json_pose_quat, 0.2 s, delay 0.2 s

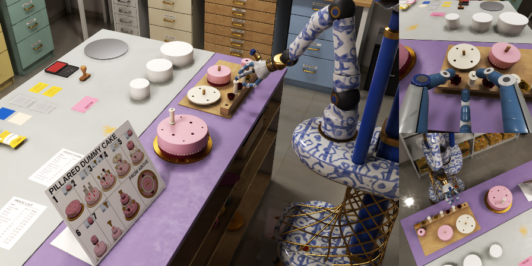R 537 -75 152, 81 10 -57, -18 -89 -41, 46, tips 0 -31 147, 27 16 147, -27 16 146. Base. Camera -163 1659 1245, 37 -71 -60, -88 -47 0
{"arm": {"position": [0.537, -0.075, 0.152], "rotation": [0.149, -0.868, 0.176, -0.439], "gripper": 0.046, "thumb": [0.000, -0.031, 0.147], "index": [0.027, 0.016, 0.147], "middle": [-0.027, 0.016, 0.146]}, "base": [0.000, 0.000, 0.000]}

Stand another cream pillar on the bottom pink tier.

{"arm": {"position": [0.531, -0.095, 0.135], "rotation": [0.145, -0.867, 0.182, -0.441], "gripper": 0.045, "index": [0.027, 0.015, 0.146]}}
